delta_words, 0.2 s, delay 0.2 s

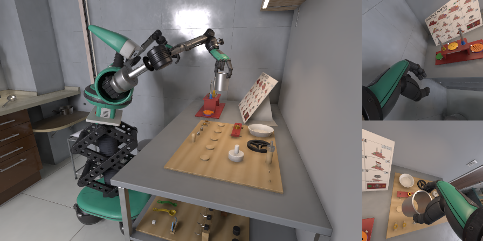R 223 150 1115, 0 100 1, 66 1 -75, 64, tips 15 8 125, 24 87 126, 6 87 125, -10 43 56, -22 42 51. L -57 118 1576, 6 100 2, -98 6 -21, 28, tips 16 -25 124, 24 -68 126, 6 -68 125, -10 -40 66, -22 -39 59. Base. Camera 447, 0 35 94, 100 0 0

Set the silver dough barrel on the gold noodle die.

R right 18 up 34 away 94 ccw 12 close 15t501520498i499489500m500491499r500499500l501500500 L right 0 tipaway 0 close 1t500500500i500500500m500500500r500500500l500500500 B500500500
